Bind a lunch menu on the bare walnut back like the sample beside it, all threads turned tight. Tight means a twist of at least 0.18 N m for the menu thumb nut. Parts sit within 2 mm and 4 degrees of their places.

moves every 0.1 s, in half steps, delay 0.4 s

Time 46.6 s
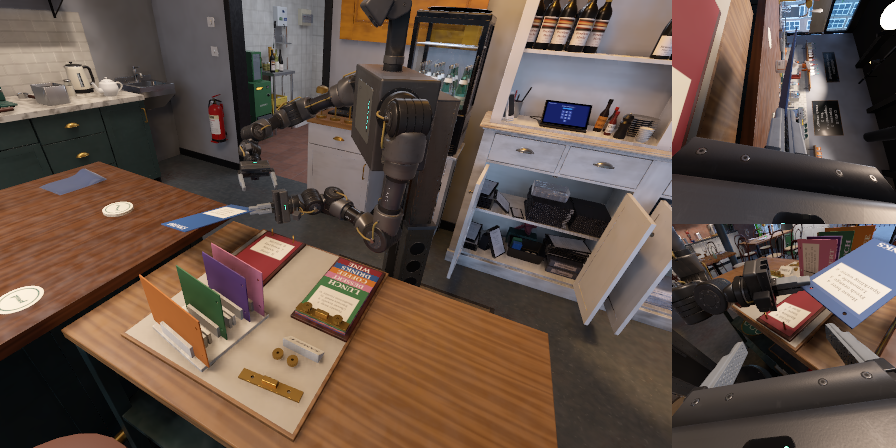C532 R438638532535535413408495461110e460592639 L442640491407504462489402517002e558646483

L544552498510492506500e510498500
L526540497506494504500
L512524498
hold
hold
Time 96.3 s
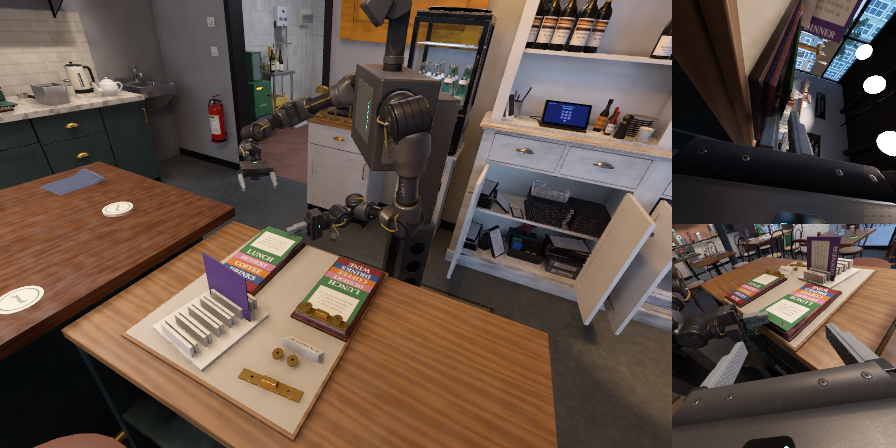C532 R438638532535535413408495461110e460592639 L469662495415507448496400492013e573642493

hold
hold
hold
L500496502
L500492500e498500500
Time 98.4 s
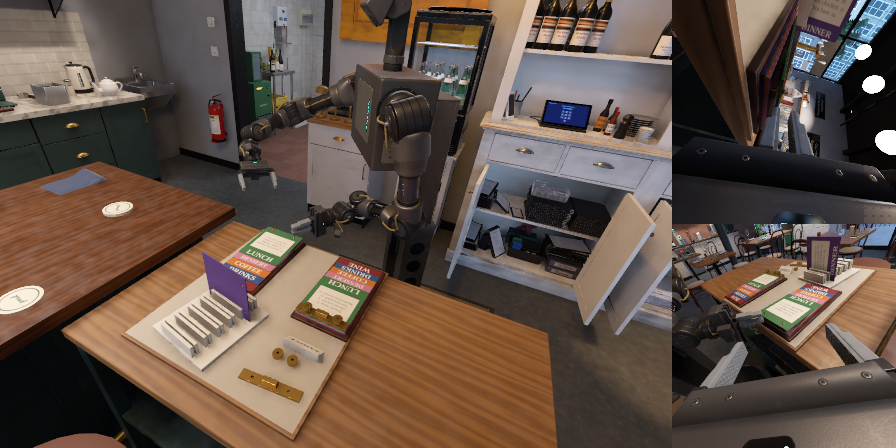C532 R438638532535535413408495461110e460592639 L472659498415508448496400492013e574642493

L487460470501520486500e518504455
L478474453501526482500e499512422
L470486439501530480500
L465496433501532478500
L467502429501532478500
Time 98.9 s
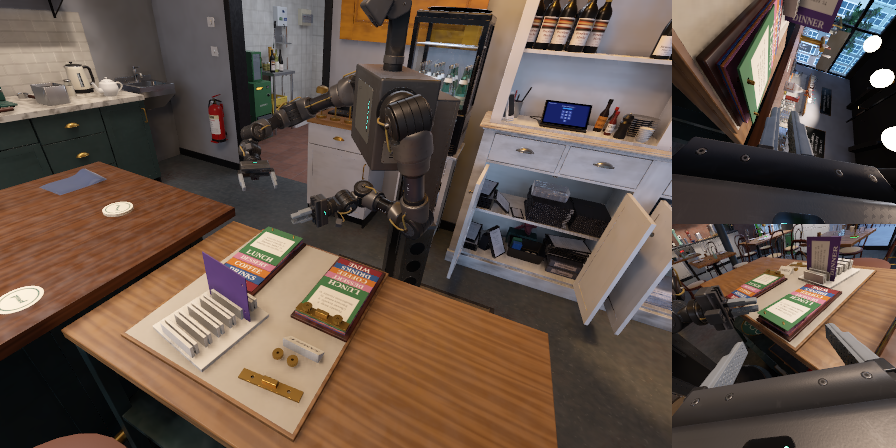C532 R438637533535535413408495461110e460592639 L470646494411516457486401492013e582641490

L469504429501532478500
L471506431501532476500
L476508437501530476500
R504502500 L482508443503526478500
L488508452503522482500
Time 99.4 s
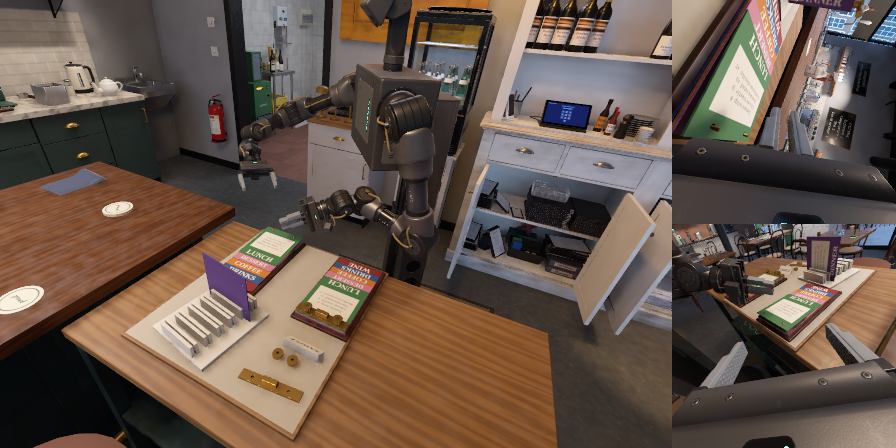C532 R438638532535535413408495461110e460592639 L462646476407534483466406498013e578643461

L492508460501520484500
L495512464501520484500
R502500506 L497516464501520484500
L497528462501520482500
L499538462501520482500
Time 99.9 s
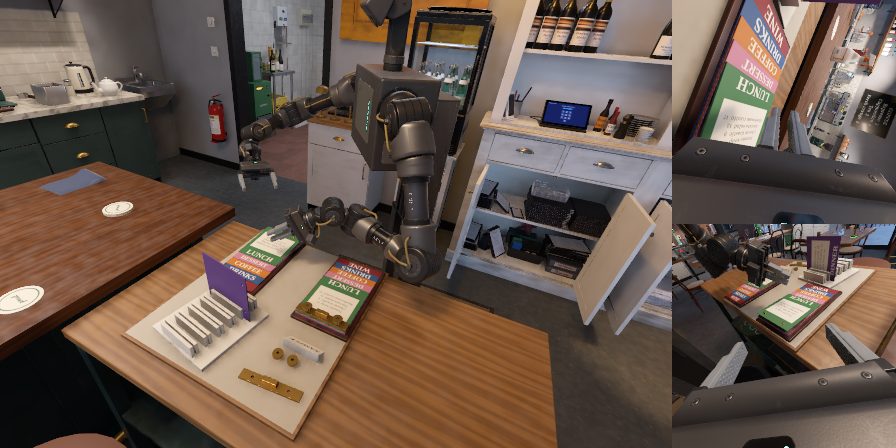C532 R438638532535535413408496461110e461592639 L457647462413549502451413505013e566629420

L503552470501516484500
L505558484502512488500
L506552498502508494500e482488493
L504534504e486498499
L502518506
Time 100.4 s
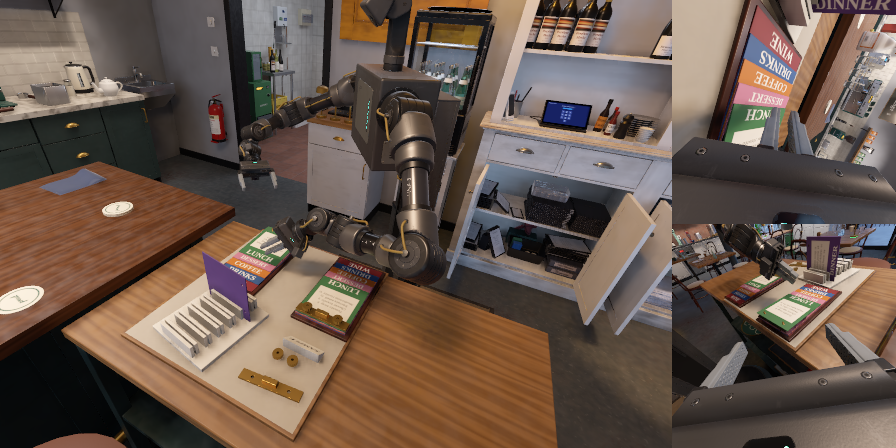C532 R438638532535535413408496461110e461592639 L455654453421559514442420512013e554604394

hold
hold
hold
hold
L504500504
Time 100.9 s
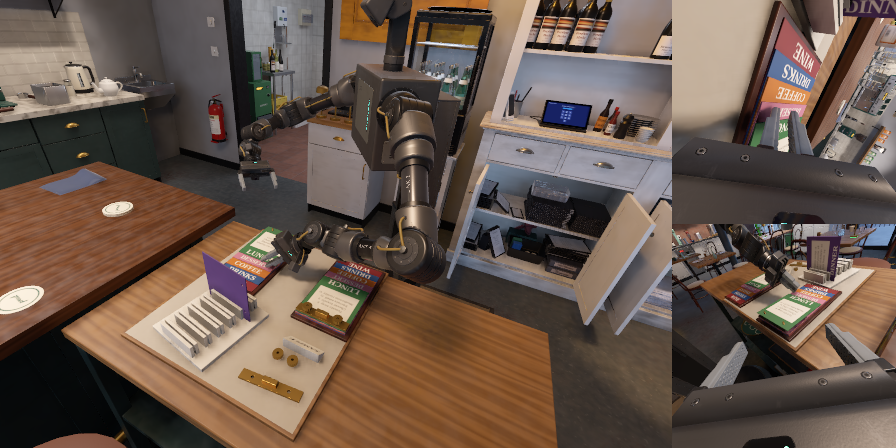C532 R438638532535535413408495461110e461592639 L455662452423562517440421513013e553604394

hold
L504500506
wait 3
L504504504
L506506506
L506508506
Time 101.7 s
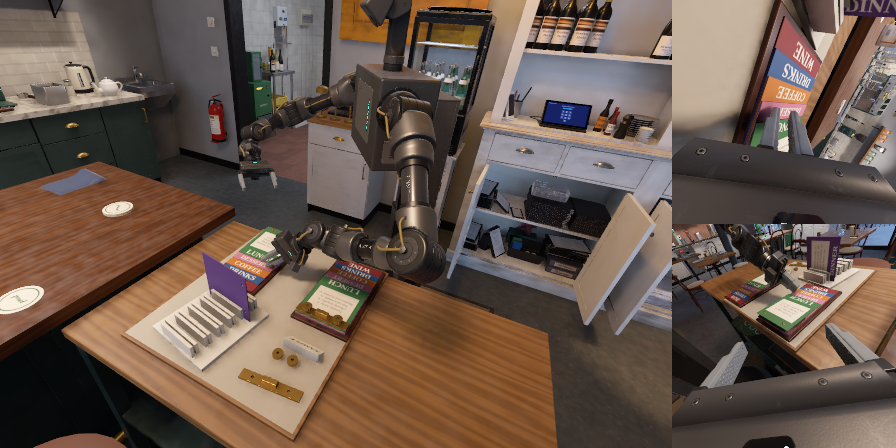C532 R438638532535535413408495461110e461592639 L456662452423562517440421513013e554604394

L504504508
L504502508
L504500508
L502502508
L502502508
hold
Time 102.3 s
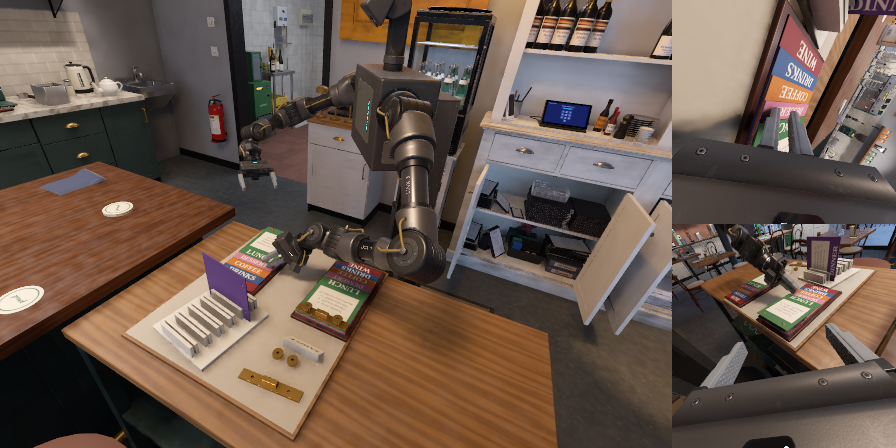C532 R438638532535535413408495461110e461592639 L456663453423562517440421513013e554605394

hold
L502500506
hold
hold
hold
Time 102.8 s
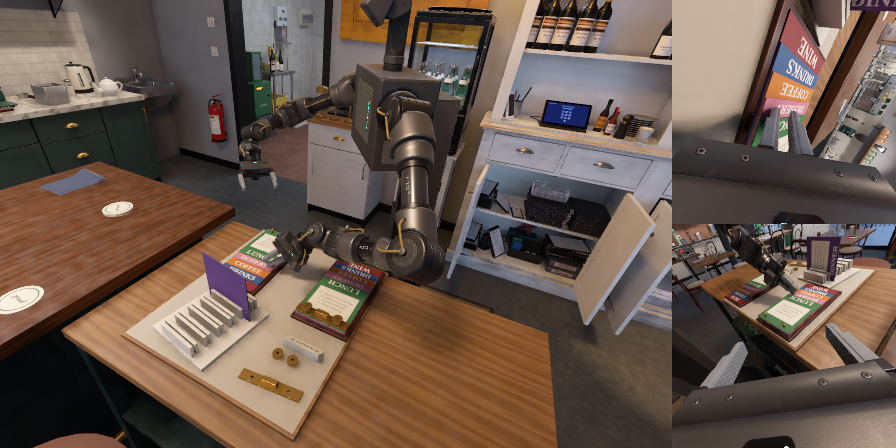C532 R438638532535535413408495461110e461592639 L456663454423562517440421513013e554605395

hold
L504502506
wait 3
L504490500
L506474492498502500500
L507458478496504500500
L511452464492510498527
L516450441486518499500
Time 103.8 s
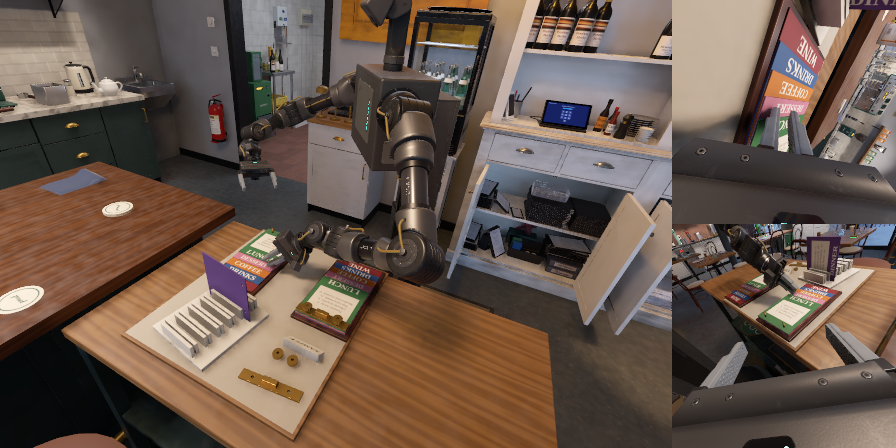C532 R438638532535535413408495461110e461592639 L456663454423561517440421513012e554605394

L521456425482526497500
L527466419478530497500
L527478421476532497500
L525488425476534497500
L523490425476534495500
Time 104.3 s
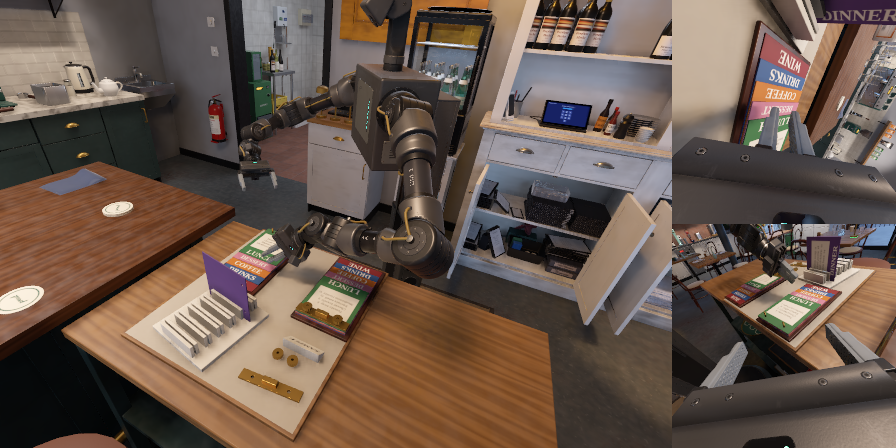C532 R438638532535535413408495461110e461592639 L458652444425564519441423524030e555586384

L523494425476534495500
L523498425476534495500
L523500425476534497500
L523502425474534497500
L525504429474532497500
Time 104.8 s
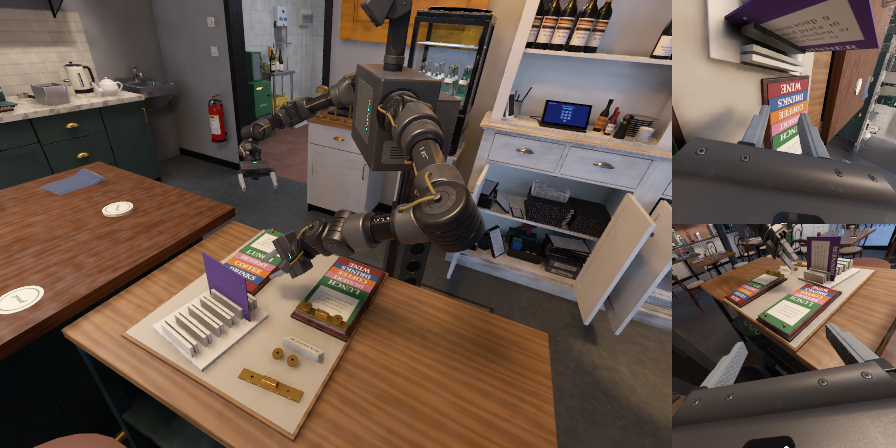C532 R438638532535535413408495461110e461592639 L464647424434571526449433555040e560565379

L523506429474532497500
L523506427476532495500
L523506429476534495500
L523506427474534495500
L523510427474534497500
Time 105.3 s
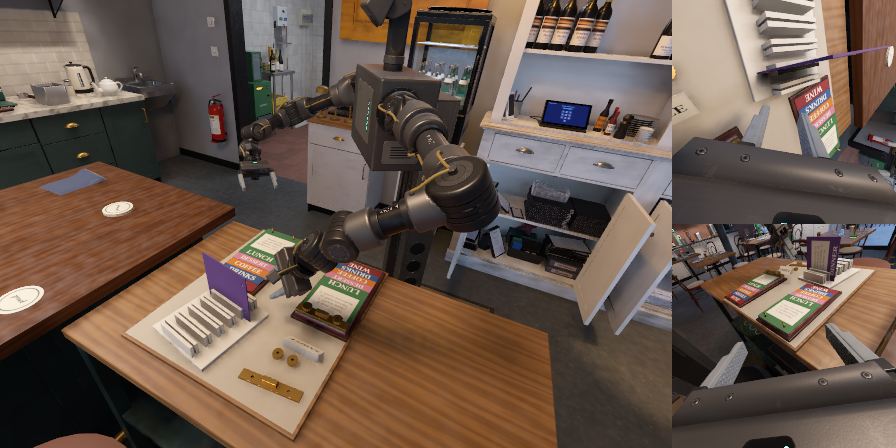C532 R438638532535535413408495461110e461592639 L469647404444578527468449580040e562556378

L523512427476532497500
L523512429476532495500
L521514429474532495500
L521516429474532497500
L521522431474532497500
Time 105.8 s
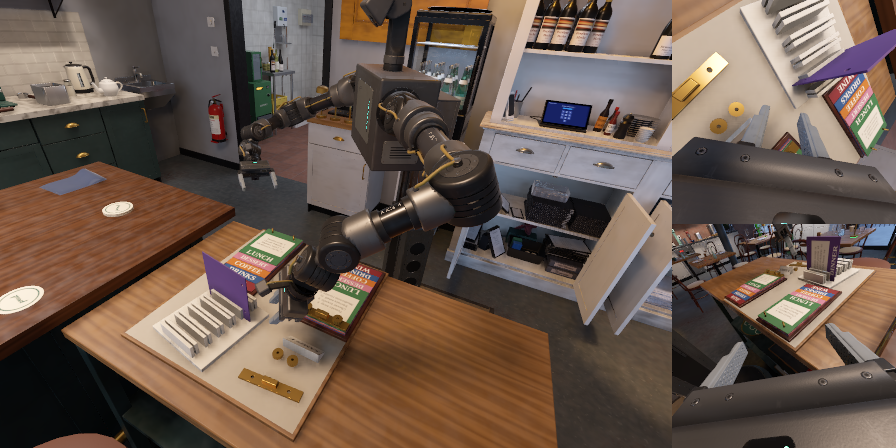C532 R438638532535535413408495461110e461592639 L474650383455586525495470595040e561555378

L517524433476532497500
L514530443478528497500
L510536454480522497500
L505538470486516497500
L499534484490510498500
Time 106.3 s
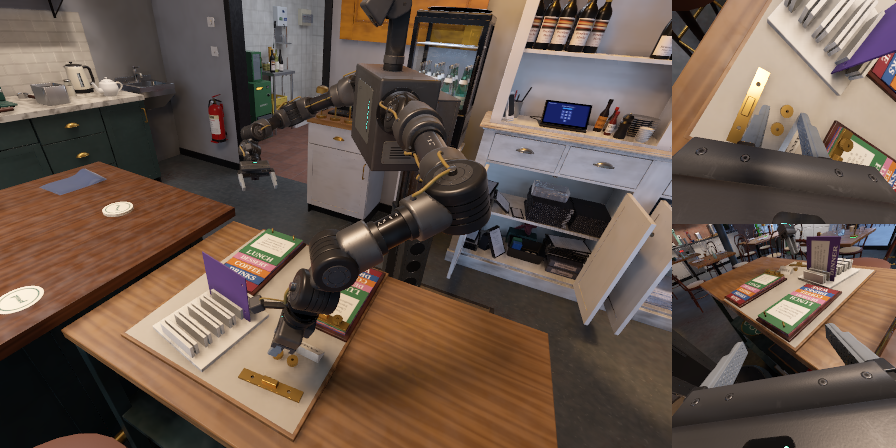C532 R438638532535535413408495461110e461592639 L478653367463591518519489598040e558561378

L500520496
hold
hold
hold
L506500504
